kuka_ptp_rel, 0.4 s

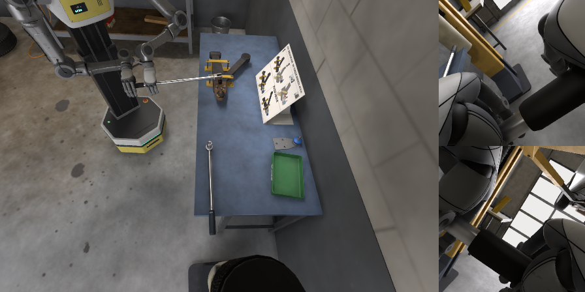R joints -1 5 -69 92 -69 -97 102, 399 -28 63, 51 -23 -83, 67 -49 56, 4, tips 17 40 134, 25 61 135, 6 61 135, -11 62 132. L joints 26 39 -75 121 0 -67 55, 447 66 58, 6 4 -100, -83 56 -2, 2, tips 17 -38 133, 25 -60 136, 5 -54 132, -11 -55 130. Torso joints 873. Base. Camera 1351 -325 1025, -32 39 -87, 69 72 7

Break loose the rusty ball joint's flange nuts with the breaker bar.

R: PTP_REL {A1 0.33, A2 0.35, A3 0.34, A4 0.01, A5 0.38, A6 0.53, A7 -0.10}
R: GRIP(0.0)
L: PTP_REL {A1 0.37, A2 -0.60, A3 0.16, A4 -0.70, A5 0.40, A6 -0.25, A7 0.09}
L: GRIP(0.0)
L: SET_thumb({thumb_x 1.3, thumb_y -5.7, thumb_z -1.6})
